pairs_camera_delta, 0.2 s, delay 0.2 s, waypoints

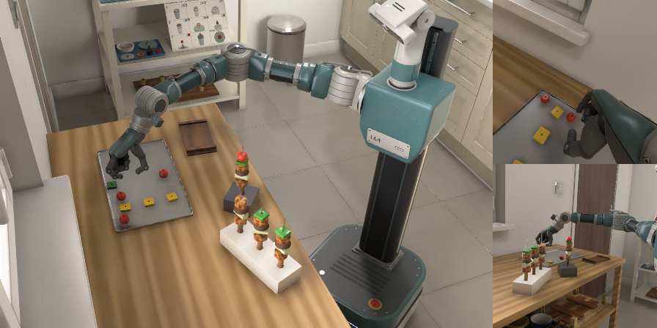R -325 37 1509, 11 91 40, -90 27 -35, 21, tips 16 22 107, 17 72 107, 6 44 74, -9 40 66, -22 39 60. Base. Camera 1820, 2 -78 -63

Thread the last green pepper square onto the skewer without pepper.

position x=-51 y=+8 z=+51 rotation rx=-2.5 ry=+4.0 rz=+1.3 grip=+1 thumb thumb_x=+0 thumb_y=+1 thumb_z=+0 index index_x=+0 index_y=+0 index_z=+1 middle middle_x=+0 middle_y=+0 middle_z=+0 ring ring_x=+0 ring_y=+0 ring_z=-1 little little_x=+0 little_y=+1 little_z=-1 | base forward=+0 left=+0 turn_left=+0.0
